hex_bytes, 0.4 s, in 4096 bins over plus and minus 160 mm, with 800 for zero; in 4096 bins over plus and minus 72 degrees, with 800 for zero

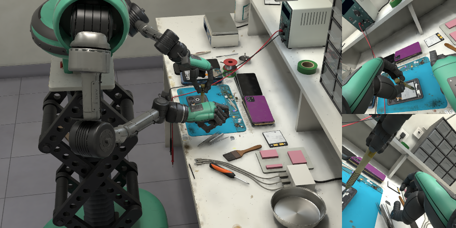R 150 1073 1443, 61 79 8, 78 -62 11, 16, tips 17 25 106, 17 68 107, 6 44 74, -10 41 66, -21 39 60. L 91 997 1542, 6 100 -2, -92 5 -38, 5, tips 15 -38 124, 24 -57 125, 6 -58 125, -10 -43 56, -22 -42 51. Base. Camera 1888, -1 58 81, 100 1 0

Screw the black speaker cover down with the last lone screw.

800800800800800800D648008008008008008008008008008008008008008008008227F0806800800800FFF7FE8308087FC7F28017FC7F6805800800800800800800800800800
